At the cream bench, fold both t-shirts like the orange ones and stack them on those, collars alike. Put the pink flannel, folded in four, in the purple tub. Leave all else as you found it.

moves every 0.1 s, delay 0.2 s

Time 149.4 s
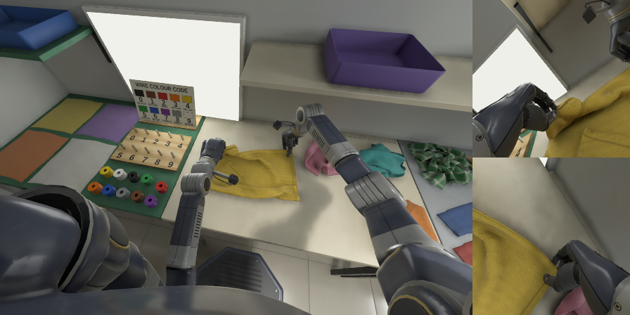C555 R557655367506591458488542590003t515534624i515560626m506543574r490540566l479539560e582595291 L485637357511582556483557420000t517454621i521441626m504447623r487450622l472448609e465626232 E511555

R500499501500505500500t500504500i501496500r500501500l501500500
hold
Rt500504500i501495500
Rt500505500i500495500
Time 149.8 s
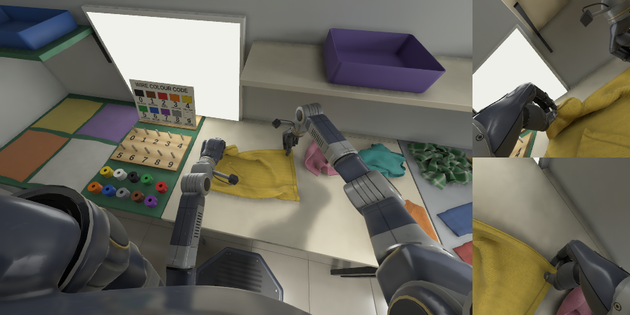C555 R557655368503590458495543590000t515538624i516556626m506543574r490540566l479539559e581595291 L485637357511582556483557420000t517454621i521441626m504447623r487450622l472448609e465626232 E511555

Rt500506500i501494499r500499500
Rt500507499i501493498
Rt500506498
Rt501512496i502488496m500500498r500500498l500500498
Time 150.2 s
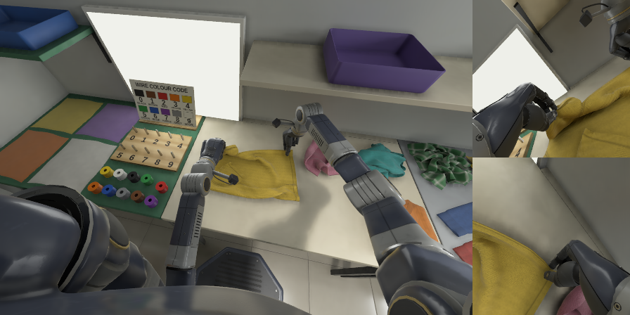C555 R557655368502591458495543590000t515539626i516554626m506543574r490541566l479539560e581595291 L485637357511582556483557420000t517454621i521441626m504447623r487450622l472448609e465626232 E511555

Rt502517493i503482493m500500497r500500497l500500497
Rt502519493i503482493m500500497r500500497
Rm500500497r500500497l501500497
Rm500500497r500500497
Rm500500497r500500497l501501498
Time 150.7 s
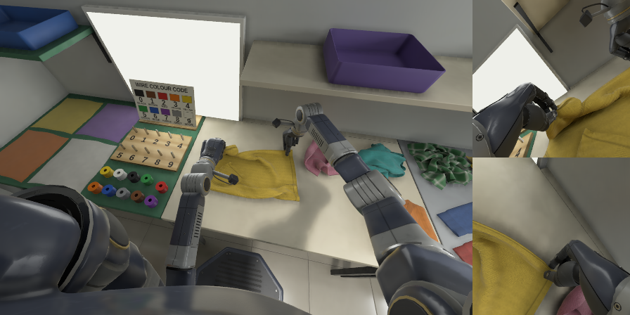C555 R557655368502591458495543590000t515539625i517553626m506544572r490540564l479539557e581595291 L485637357511582556483557420000t517454621i521441626m504447623r487450622l472448609e465626232 E511555

Rm500500497r500500497l500500498
R500499499501500500500m500500497l500500498
R501497498503501500500m500500497r500501497l500500498 L499499499500501500500
R502495497505501500500m500500497l500501498
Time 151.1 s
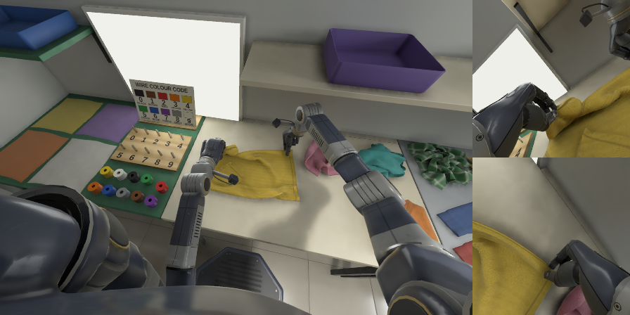C555 R557655368502591458495543590000t515539625i516553626m506544568r490540560l479540554e581595291 L485637357511582556483557420000t517454621i521441626m504447623r487450622l472448609e465626232 E511555

R503493495507502500500 L500499499499501500500
R504491494509502500500m500501498r499501499l500501499
R504489493511502500500l500501499 L500499499498502500500
R504489491512503500500r499501499 L500500498498502501500
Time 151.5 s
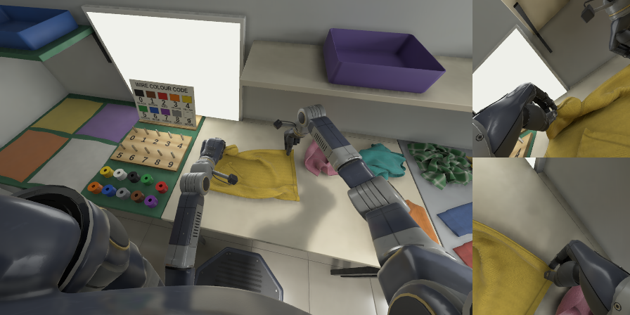C555 R558653367502593464497536593000t515539625i516553626m506544564r491541557l479540552e585598287 L485637357512583555482556419000t517454621i521441626m504447623r487450622l472448609e464626233 E511555

R503489490513503501500r500501499l500501499e513515474 L499500498498502501500
R502490489513502500500r500502499 L499500498498502500500
R501490487513501500500 L499499498498503500500
R500491485513501500500 L499500498
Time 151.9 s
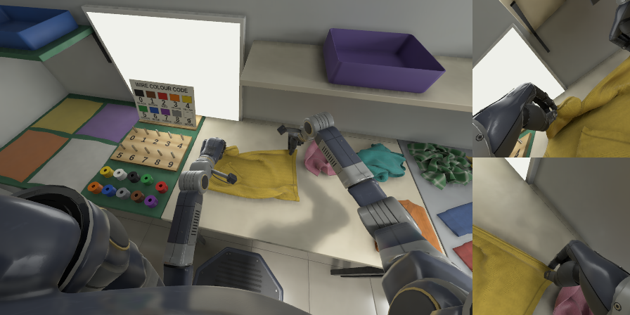C555 R560649365500598482500518598000t515539625i516553626m506545563r490542556l478541551e590605277 L485637357513584552480554418000t517454621i521441626m504447623r487450622l472448609e463627234 E511555

R500492484513501500500 L499501497499502501500
R500493484513501500500 L499501497498503501500
R500495484513501499500 L499501497498503500500
R499498484513501499500 L499502496498503500500
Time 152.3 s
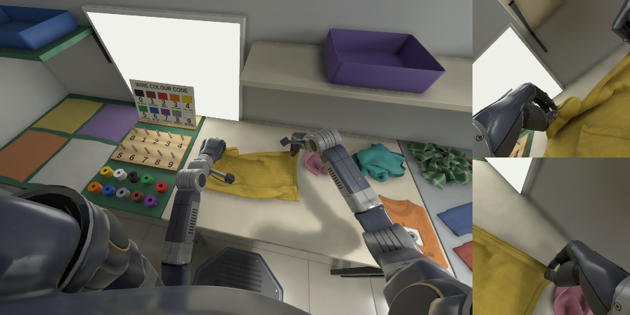C555 R560645359500600502502498600000t515539625i516553626m506545563r490543556l478542550e592613263 L485638356514586550476552418000t517454621i521441626m504447623r487450622l472448609e461627235 E511555

R499501484513500500500e481520460 L499503495499503501500
R499503483514500500500e474519457 L499504494499503501500
R499506482513500499500e459520455 L499507493498503500500
R497507483512499500500e435520459 L498508493498502500500
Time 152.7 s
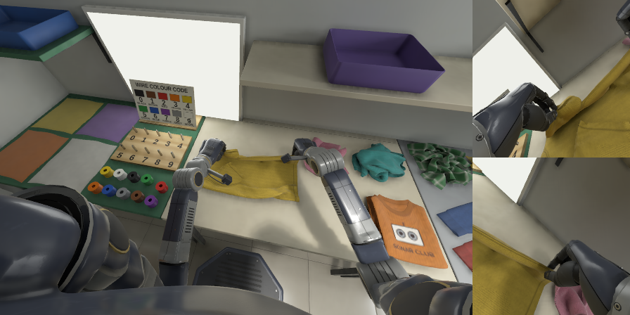C555 R560644354501598522503478598000t515540625i516553626m506545563r490543556l478542550e585623246 L485639355515587547472549418000t517454621i521441626m504447623r487450622l472448609e461628235 E511555

R497507487509499500500e412514472 L498507494499502500500
R498502493507501500500e405503490 L499505495
R498500496507501499500e430495498 L499505496500501500500
R499501495507500499500 L499505497499501500500
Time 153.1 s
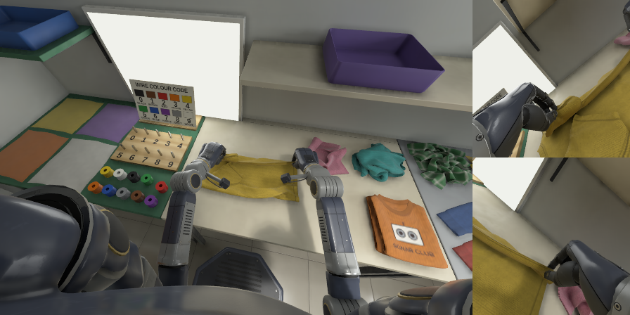C555 R559646348500592539502461592000t515540625i516553626m506545563r490543556l478542550e557630229 L485642352517588544469547418000t517454621i521441626m504448623r487450622l472448609e461627234 E511555

R498507491508499499500 L500508495500502501500
R498511488511500500500 L500511493500502500500
R498513487511500499500 L500513493500502500500
R500512489510500499500 L499512494500502500500
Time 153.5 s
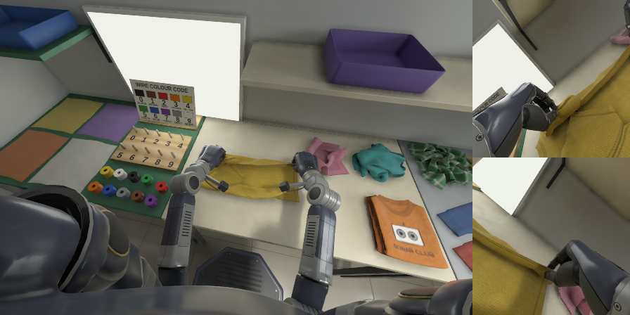C555 R559647346501587549502451587000t515540625i517553626m506545563r490543556l478542550e535628226 L485645351517588544467547418000t517454621i521441626m504448623r487450622l472448609e462626232 E511555

R500510492508500499500 L500511495
R501508495506500500500 L500508497500501500500
R501505497503500500500 L500504498
hold
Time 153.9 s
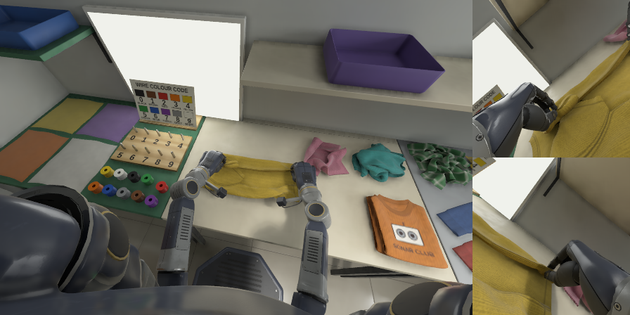C555 R558652342502579562502438579000t515540625i517553626m506545563r490543556l478542550e533626218 L485650348519588543465547419000t517454621i521441626m504448623r487450622l472448609e462625230 E511555

hold
R499499499
hold
R499499499499500500500 L500500496498500501500
R499499499497500500500 L500501492496500502500
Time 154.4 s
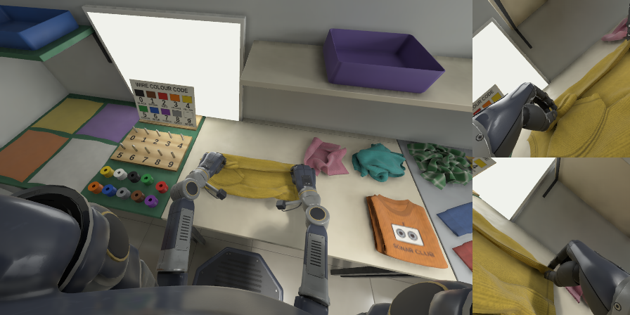C555 R559653342502577564502436577000t515540625i517553626m506545563r490543556l478542550e534626217 L485651348519588543464547419000t517454621i521441626m504448623r487450622l472448609e462625229 E511555

R499500498495500500500 L500501491495500502500
R500500498494500500500 L500501491495500502500
R500499499494500500500 L500501492495500502500
R500499499494500500500 L499501493495500502500
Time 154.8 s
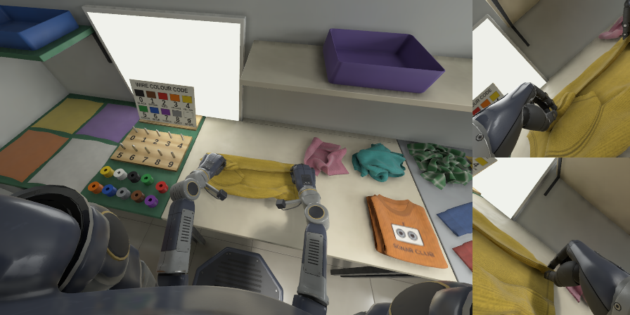C555 R558654342502580560502440580000t515540625i517553626m506545563r490543556l478542550e532626218 L484652345517591538463542417000t517454621i521441626m504448623r487450622l472448609e463625229 E511555

R500500498495500501500 L499500495495500502500
R500499498495500501500 L500500497495500502500
R499499498494500500500t501515494i502485494m500500501r500500501l500500501 L500500498496500502500t501485493i499517493m501503499
R499499499494500500500t501509497i501492497m500499505r500499502l501497503 L500500498496500502500t499496498i500510496m500499500r500496500l500496500
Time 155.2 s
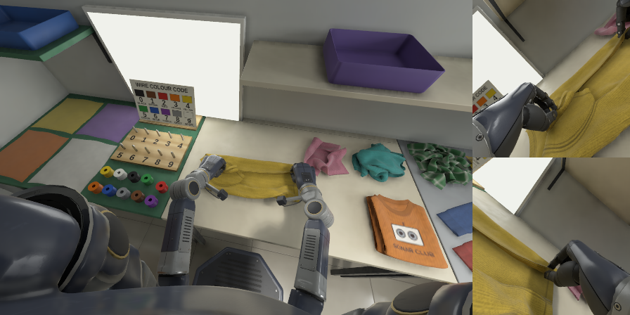C555 R558654341501585553502447585000t515540625i517553626m506545563r490543556l478542550e530626220 L484653343514594531462534414000t517454621i521441626m504448623r487450622l472448609e464625229 E511555

R499499499494500500500t500499499i500502499m500500506r500496506l501498505 L500500498496500502500t498507502i500504498m500496501r500493500l500495500
R500499499494500500500t500501499i500502500m500498508r500498505l501498507 L500499499496500502500t498510503i500502499m500495502r500493500l500494500
R500499499495500500500t500495499i499506499m500500506r500499504 L500499499497500502500t498512503i500499500m500494502r500494500l500494500
R500500498495500500500t501498500i500503500m500499504r500500502 L499500499497500501500t499507502m500497501
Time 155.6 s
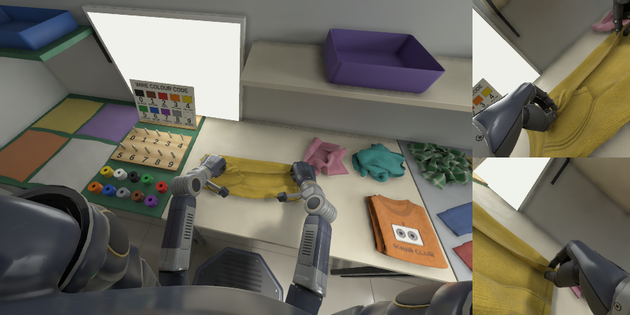C555 R558654340501589545503455589000t515539625i516554626m506544567r490541559l479539553e530626223 L484653342511596525461527412000t516456622i521442626m504446624r487447622l472445609e463626231 E511555

R500499498494500500500t500493500i499507500m500500502r500500502l500500502 L500500499496500501500t500505500i500496500m500497500r500496500l500495500
R500499499494500500500t500497500i499503500m500500501r500500502 L500499499496500502500t501500500i500499500m500499500r500499500l500498500
R500499499495500500500t500495500i499504500r500500502 L500499499497500502500t500502500i500496500m500497500r500497500l500496500
R500499498495500500500t500498500i500501500r500500502 L500500498497500501500t500501500i500499500m500499500r500499500l500499500
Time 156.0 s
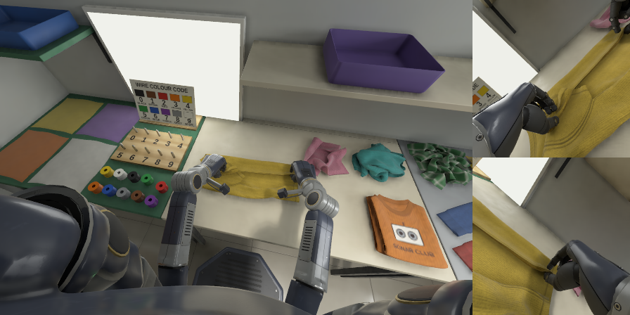C555 R558654340501593537503463593000t515536624i516558625m506543574r490540563l479539559e532627225 L484653341509598520461522411011t515467625i521441625m504441625r487440622l472439609e461627234 E511555

R500499498494500501500t500496500i499504500 L499500498497500501500t500504500i500496500m500496500r500496500l500496500
R500499498494500501500t500499500i500502500 L499500498497500501500t500501500i500499500m500499500r500499500l500499500
R500499498494500500500t500496500i499504500 L500499498497500501500t500504500i500496500m500496500r500496500l500496500
R499499498494500500500t501499500i500502500 L500499499497500502500t500501500i500499500m500499500r500499500l500499500
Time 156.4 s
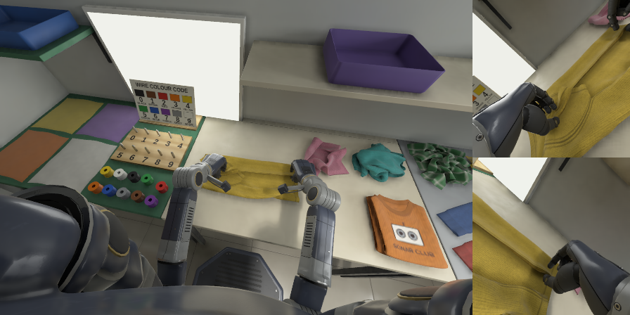C555 R558654339501596529503471596006t515531624i515562625m506543574r490540566l479539560e536628227 L484653341507599515461516410015t515468625i521438625m504438625r487438622l472435609e459628237 E511555

R500500498494500500500t501495500i500505500 L500499498t500505500i500495500m500495500r500495500l500495500
R500500497494500500500t500499500i500502500 L500500498498500501500t500501500i500499500m500499500r500499500l500499500
R500500496494500501500t500495500i500505500e548500504 L500500498497500501500t500505500i500495500m500495500r500495500l500495500
R499499497494500501500t500498500i500502500e544497507 L500499498497501501500t500501500i500499500m500499500r500499500l501500500
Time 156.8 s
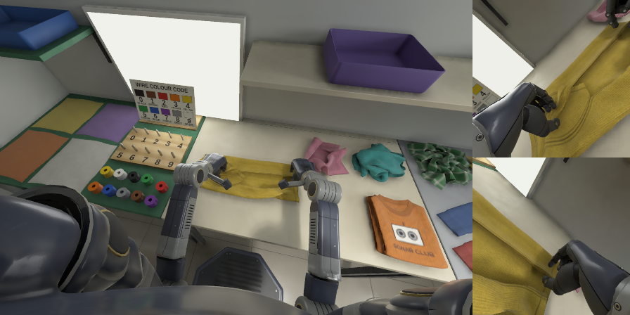C555 R558654338501598520503480598011t515528624i515565625m506543574r490540566l479539560e548630229 L484653340504599511460512409022t515471625i521435625m504435625r487434622l472432610e457629239 E511555

R499499498494500500500t500495500i500505500 L500500497497500501500t500505500i500495500m500495500r500495500l501495500
R500499498495500500500t500498500i500501500 L499500497498500501500t500501500i500499500m500499500r500499500l500499500
R500499498495500501500t500496500i500504500 L499500497497500501500t500505500i500496500m500496500r500496500l500495500
R500499498495500500500t500498500i500501500 L499499497497500501500t500501500i500499500m500499500r500499500l500499500
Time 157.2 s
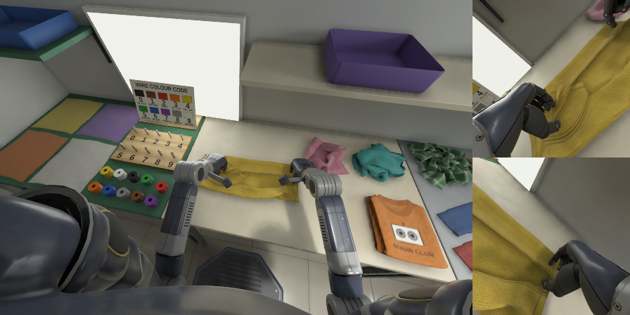C555 R558654337501599510503489599017t515524624i515569625m506543574r490540566l479539560e567629232 L484653339503600506460507409029t515475625i521431625m504431625r487431622l473429610e455629242 E511555

R499500499495499500500t500497500i500503500 L500500497497500502500t501504500i500496500m500496500r500496500l500496500
R499500499495499500500 L500500496497500502500t501501500i500499500m500499500r500499500l500500499
R500501500495500500500t500498500i500502500 L499500495495500502500t500503500i500497500m500497500r500497500l500498500
R500502500495500500500 L499500493494500502500t500501500i500499500m500499500r500499500l500499500
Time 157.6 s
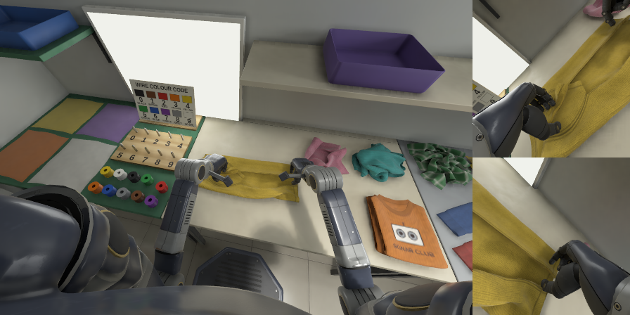C555 R558654336500600503503497600022t515521624i515572625m506543574r490540566l479539560e574628236 L483653338501600502460502408035t515478625i521428625m504428626r487427622l473425610e453630244 E511555

R500502500496500500500t500499500 L498501491494500502500t500502500i500498500m500498500r500498500l500498500
R500503500496500500500t500499500 L498501488495500503500
L499500486496500502500
R499501499i499501500 L499500484
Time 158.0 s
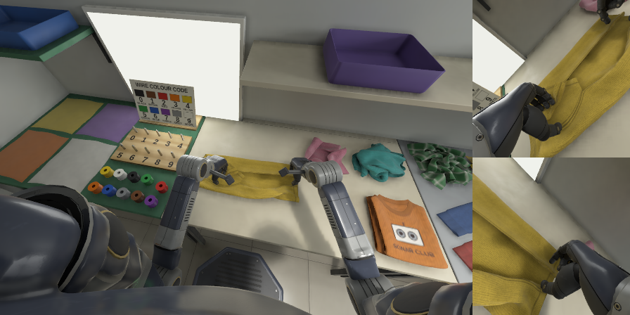C555 R558655336500600496503504600024t515519624i515574625m506543574r490540566l479539560e579626240 L483654335498600494460494409040t515480625i521425625m504425626r487425622l472423609e451630247 E511555

L498500483i500501500
R500500499 L498499484l500499500
R500498499i500501500 L498498489e510497489
R500496500t500499500i500502500 L499496496t500501500e505499497
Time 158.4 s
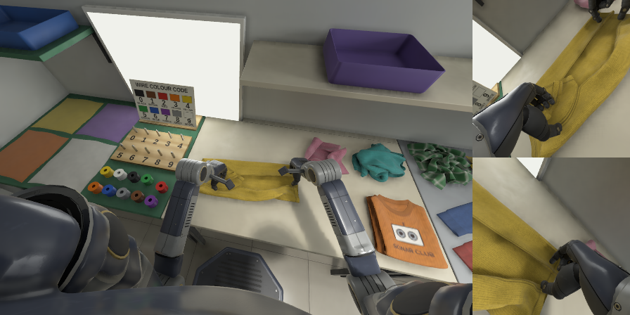C555 R558656336500600493503507600025t515519624i515574625m506543574r490540566l479539560e580625242 L482654329496600491460490409042t515481625i521424625m504424626r487424622l472423609e454629242 E511555

R500493500501500500500 L499493499500501500500i500499500
R500489499t500498500 L498490500501501500500m500499500r500499500l500499500
R499484498502500500500e506498502 L498486500502501499500t500501500i500498500
R499481498503500500500t500498500i500501500 L498483500502501499500t500501500i500499500
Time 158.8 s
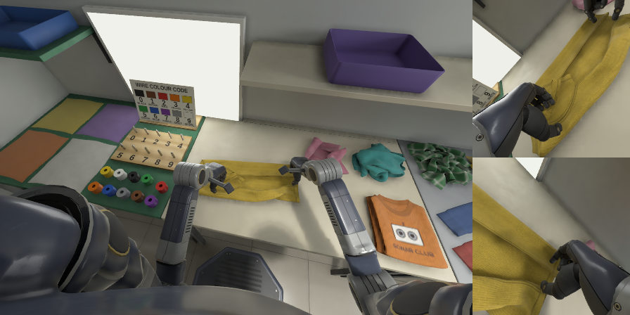C555 R558654336500600494503506600027t515518624i515576625m506543574r490540566l479539560e580625242 L482652326496599491460490409042t515482625i521425625m504424626r487424622l472422609e457629239 E511555

R500479499503500500500 L497481501502502499500t500502500i500498500m500498500r500498500l500498500
R500477499503500500500 L496480501502502499500i500499500m500499500
R499483499503500500500 L496485501502501499500l500499500
hold
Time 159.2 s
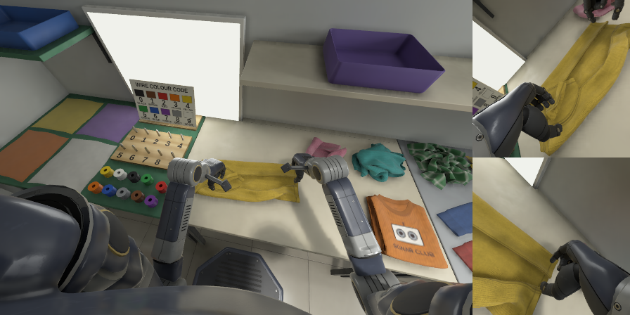C555 R558647336500600498503502600029t515516624i515577625m506543574r490540566l479539560e582624243 L481645327497600494458493410045t515483625i521423625m504423626r487423622l472421609e455630242 E511555

hold
L500500499
hold
Rt500498501i500503501m500500502
Rt500491501i502511501m499502515r500499506l500500502
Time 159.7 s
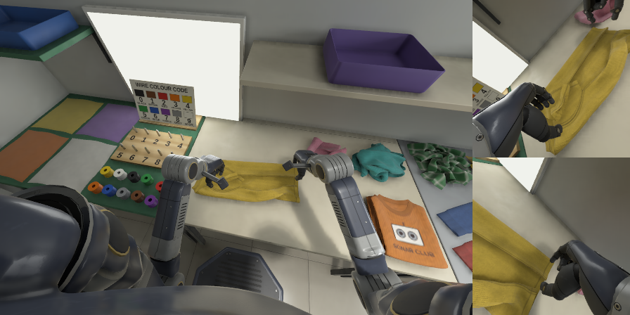C555 R558643336500600500503500600029t515516624i515577625m506543574r490540566l479539560e583624243 L480641327498600496457495410046t515484625i521423625m504422626r487422622l472420609e453630244 E511555

Rt500482501i504520501m498515537r499505532l502497517
Rt501477498i505520499m498547546r497534553l498515542
Rt501481497i505516497m499559533r496557546l493550544
Rm500540513r498554523l492562524
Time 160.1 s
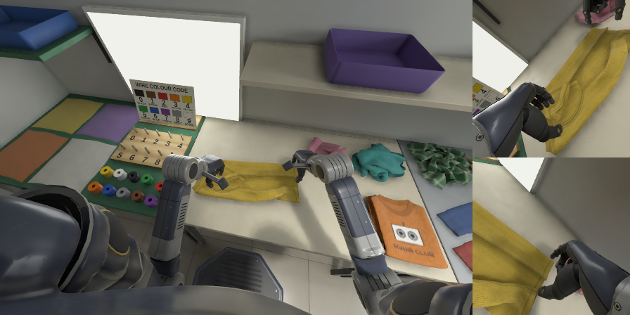C555 R558643336500600500503500600054t514503626i517594627m505550602r490540587l480536571e583624243 L480641327498600495457495410046t515484625i521423625m504422626r487422622l472420609e453630244 E511555

Rt500495499i501507498m500521501r501535503l494546502
Rm500509499r501517498l500521494
Rl501507497
Rl501505497
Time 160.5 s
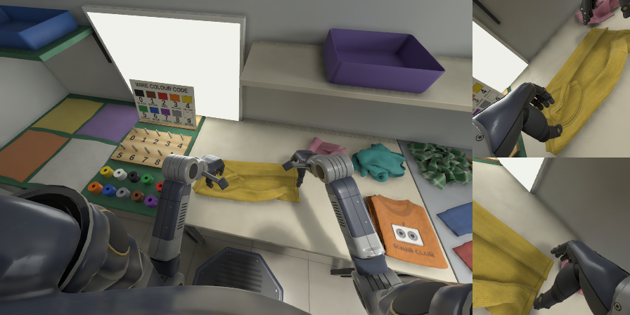C555 R558643336500600500503500600096t515488623i521603625m504602626r487601623l471598605e583624243 L480641327498600495457495410046t515484625i521423625m504422626r487422622l472420609e453630244 E511555

hold
L500499500500502500500t500502500i500498500m500498500r500499500l500499500
R499499499500501500500t500502501i500498501m500498501r500499500l500499501 L500499501500504500500t500501500i500499500m500500499r501500500l501500500
R498499499500503500500t500501500i500499500m500499500r500500501l500500501 L500500502500507500500t500504500i500496500m500496500r500496500l500496500
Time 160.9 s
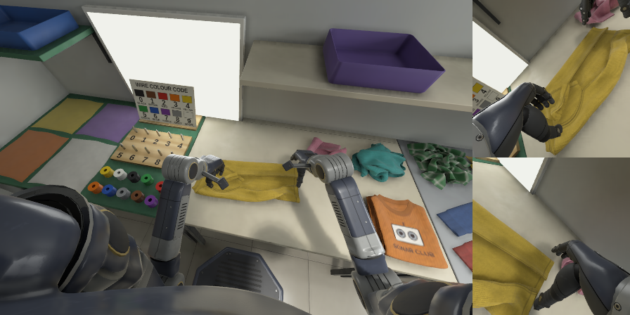C555 R558643336500600500503500600096t515488623i521606624m504607625r487606621l472604602e583624243 L480641327498600495456495410047t515484625i521423625m504422626r487422622l472420609e453630244 E511555

R498499500500504500500i500499500m500498500r500499500l500499501 L500500503501511500500t500501500i500499500m500499500r500499500l500499500
R497500500500505500500i500501500m499500500r500501500l499500500 L500499503501514499500t500506500i500494500m500493500r500493500l500494500
R497500499500505500500t500502501i500499501m500498500r500498500l500499500 L500500504501516499500t500501500i500499500m500499500r500499500l500498500
R497500499500505500500t500500501i500500501m500501500r500501500l500501499 L501500505501517499500t500508500i500493500m500493500r500492500l501495500
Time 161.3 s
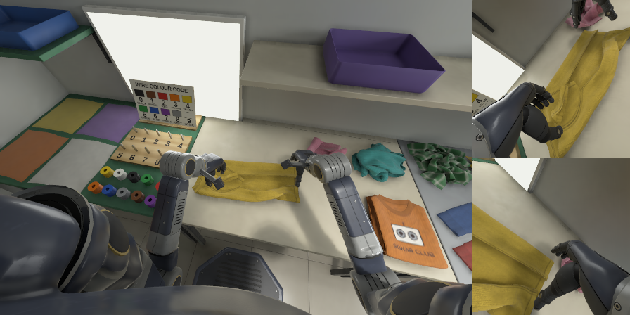C555 R558642336500600500508500600096t515488623i521604624m504605625r487605622l472603603e582624244 L481641329497600497445496417052t515486625i521420625m504420625r487419622l472417609e451630247 E511555

R497500499500506500500t500501500i500499500m500499500r500499500l500501500 L501500505500518499500t500502500i500499500m500499500r500499500l500497500
R497500499500506499500t500499500i500501500m500501500l499503498 L500500504500518499500t500508500i500492500m500492500r500492500l500493498
R497500499500506499500t500501500i500499500m500498500r500498500l499501499 L500500504501517499500t500503500i500499500m500498500r500499500l500498499
R496500499500506500500t500499500i500500501m501500500r500501500l500501499 L501501504501517499500t501508500i500492500m500492500r500492500l500494498
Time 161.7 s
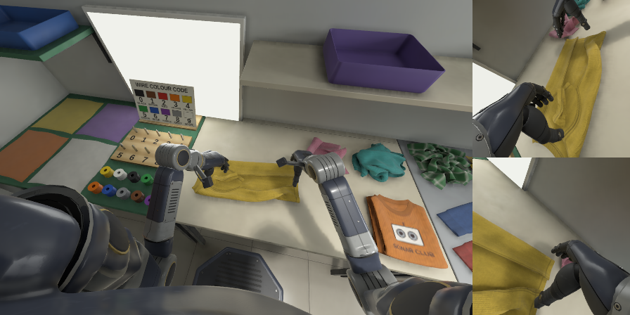C555 R556643336500600500516500599096t515490624i521604625m504605625r487605622l472602604e581625245 L481641331498600498425497434063t515492625i521415626m504414625r487414622l473411609e447631254 E511555

R497501499500505500500m500501500r500501500l501499501 L501501504500518499500t501503500i500498500m500498500r500498500l500497499
R497501499500505500500m500501500 L501501504500518500500t500507500i500492500m500493500r500493499l499493497
R497501499500506500500t500501500m500499500r500499500l500499501 L501501504501517500500t500502500i500498500m500498500r500498499l499497499
R496501499500506500500m500499500l500501499 L501501504500518499500t500506500i500494500m500494500r500494500l499494497e484494519
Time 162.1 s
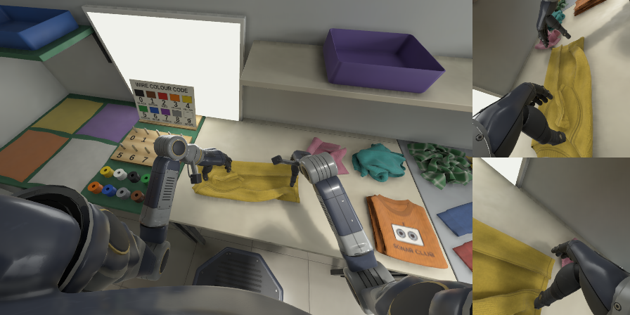C555 R555643336500600500524500597096t515489623i521604625m504605625r487606622l472603603e580625246 L482642333498600499410498457075t515498625i521408626m504408625r487408622l473407608e441630261 E511555

R497501498500505500500 L500502503500518499500t500502500i500498500m500497500r500497500l500496498e484493520
R496501498500505500500t500499500 L500502503500517499500t500505500i500495500m500495500r500495500l500494497
R497502499500506500500t500501500i501500500m500499500r500499500l499502499 L501502503500517499500t500502500i500498500r500498500l500496498
R497502499500505500500t500500501i500501500m499500500r500499500 L501502503500518499500t500503500i500497500m500496500r500496500l499494497
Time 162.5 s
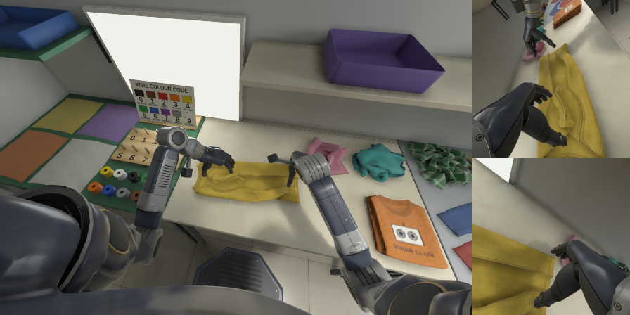C555 R554644336500600500533500594096t515490623i521603625m504604625r487605622l473600604e578625247 L482643335499600500402499482087t515504625i521402626m504403626r487402622l473405607e435627270 E511555

R497502498500505500500m499500500r500501500 L501502503500518500500t500502500i500498500
R496502498500505500500m500501500r500501500 L501502503500518500500t500503499i500498499m501498499r500497500l499495498
R497502498500505500500m501500500 L501503503500517499500i500499500m501498500
R497503498500506500500 L501503503500517499500i500498499
